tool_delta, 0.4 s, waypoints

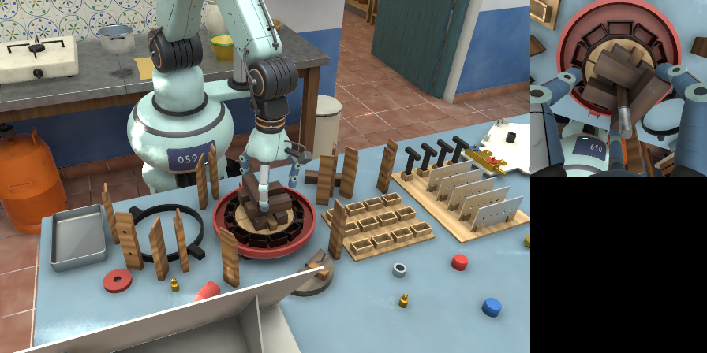R 8 565 731, -3 100 -2, -93 -3 -35, 107, tips 0 -60 148, 56 26 147, -56 25 147. Base. Camera 687, 0 59 81, 100 -1 0

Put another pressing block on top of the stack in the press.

R500500500500500500524t500488499i506510500m494511500 B500500500
